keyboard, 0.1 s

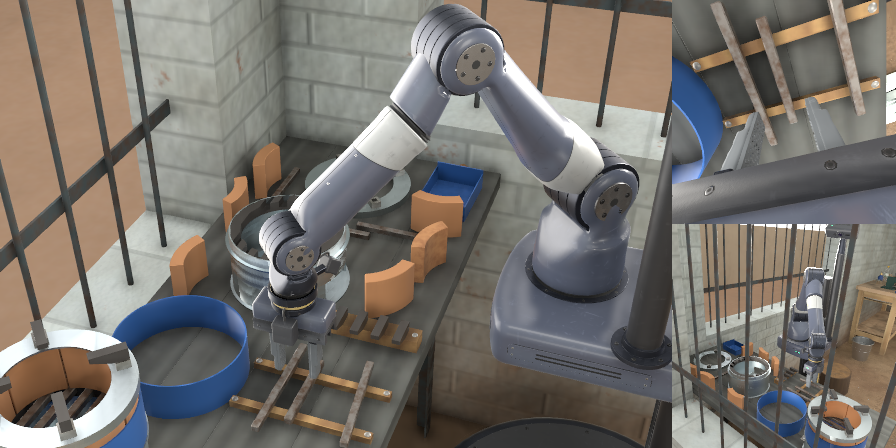R -75 981 1036, 0 100 0, 94 0 -35, 44. Base. Camera 1073, -1 57 82, 100 2 0

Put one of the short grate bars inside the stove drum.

> d2 f15 w4 x18
